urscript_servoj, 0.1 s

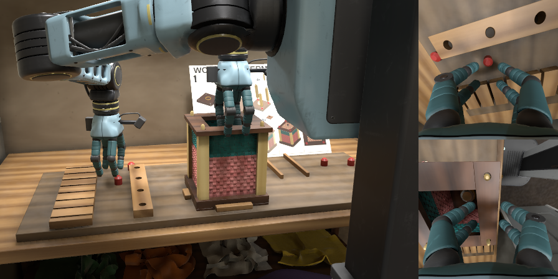R joints 105 -15 -102 82 -70 77 89, 320 161 195, -6 -1 -100, -100 -6 6, 41, tips 19 -29 131, 19 29 131, -19 29 131, -19 -29 131. L joints 61 68 -77 84 81 -75 5, 477 429 62, 0 0 -100, -98 20 0, 30, tips 18 23 131, 19 -23 131, -19 -23 131, -19 23 131. Torso joints 732. Base. Camera -502 333 414, 95 -14 -28, -15 -99 0
servoj([1.8246, -0.2655, -1.7848, 1.4249, -1.2216, 1.3411, 1.5559]) # right
rq_move(161) # right
set_thumb([0.019, -0.029, 0.131]) # right
set_index([0.019, 0.029, 0.131]) # right
set_middle([-0.019, 0.029, 0.131]) # right
set_ring([-0.019, -0.029, 0.131]) # right
servoj([1.0686, 1.1908, -1.3391, 1.4690, 1.4100, -1.3142, 0.0787]) # left
rq_move(186) # left
set_thumb([0.018, 0.023, 0.131]) # left
set_index([0.019, -0.023, 0.131]) # left
set_middle([-0.019, -0.023, 0.131]) # left
set_ring([-0.019, 0.023, 0.131]) # left
set_torso([0.732])
set_base([0.000, 0.000, 0.0000])

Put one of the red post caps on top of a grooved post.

servoj([1.0402, 1.1664, -1.3482, 1.4342, 1.3992, -1.2742, 0.0712]) # left
set_middle([-0.019, -0.022, 0.131]) # left
